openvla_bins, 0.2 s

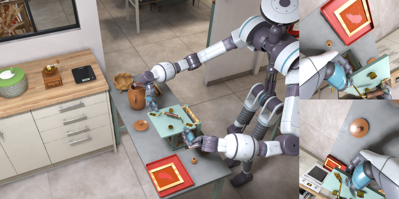R 45 79 1857, 38 61 -69, 1 75 66, 8, tips 21 43 152, 34 71 155, 9 72 154. L 218 193 1724, -38 -61 70, -1 -75 -66, 8, tips 21 -43 153, 34 -71 154, 9 -72 155. Base. Camera 1514, -1 -75 -66

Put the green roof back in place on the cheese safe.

124 121 137 129 130 126 0 128 128 128 128 128 128 128 128 128 123 120 137 129 128 128 0 128 128 128 128 128 128 128 128 128 128 128 128
